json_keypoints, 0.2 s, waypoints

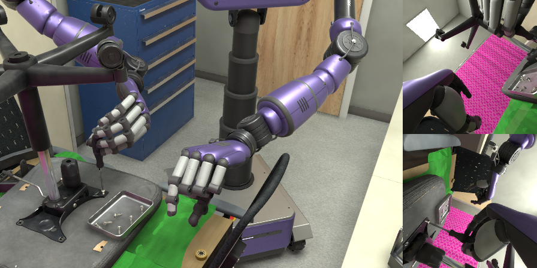R 536 -652 914, 55 -80 -24, 83 56 6, 26, tips 25 56 218, 37 107 219, 7 109 219, -21 102 213, -48 106 191. L 811 -475 846, 55 -51 -66, -27 64 -72, 45, tips 27 -33 218, 27 -132 220, 11 -76 130, -17 -70 116, -37 -68 104. Camera 1647 -705 1605, -81 26 -52, 29 96 2
{"right": {"points": [469.4, -556.6, 943.4, 517.0, -664.9, 913.0, 554.9, -639.4, 915.8], "thumb": [25.4, 55.8, 217.6], "index": [37.2, 107.0, 219.1], "middle": [7.1, 108.5, 219.0], "ring": [-21.4, 102.2, 212.8], "little": [-47.8, 105.6, 191.4]}, "left": {"points": [745.0, -413.5, 925.2, 802.7, -454.1, 822.8, 820.1, -495.5, 869.5], "thumb": [26.6, -32.8, 217.9], "index": [26.7, -131.5, 219.7], "middle": [10.6, -75.9, 129.7], "ring": [-17.4, -70.5, 115.7], "little": [-37.0, -67.8, 104.3]}}

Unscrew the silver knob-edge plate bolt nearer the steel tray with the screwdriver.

{"right": {"points": [453.8, -572.9, 942.8, 524.0, -666.4, 911.7, 546.3, -645.1, 913.5], "thumb": [30.4, 82.9, 209.6], "index": [36.2, 88.7, 213.0], "middle": [7.4, 99.4, 215.5]}, "left": {"points": [745.1, -413.3, 925.0, 802.8, -453.8, 822.6, 820.2, -495.2, 869.2], "thumb": [26.6, -32.7, 217.8], "index": [26.5, -131.1, 219.6], "middle": [10.6, -75.9, 129.3], "ring": [-17.6, -71.2, 115.3], "little": [-36.7, -68.3, 103.9]}}
